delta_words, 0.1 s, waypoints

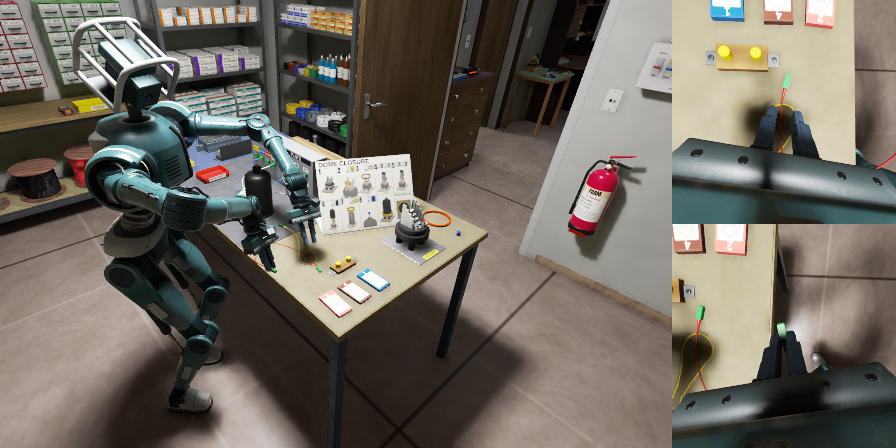R -184 790 950, 29 94 -17, -53 1 -85, 8. L -66 798 1108, 24 88 -41, -86 0 -50, 20. Base. Camera 884, 2 55 84, 100 -3 0

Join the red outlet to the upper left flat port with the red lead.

R right 0 tipaway 1 ccw 1 close 8 L right 16 down 25 near 26 tipnear 2 cw 1 B500500500
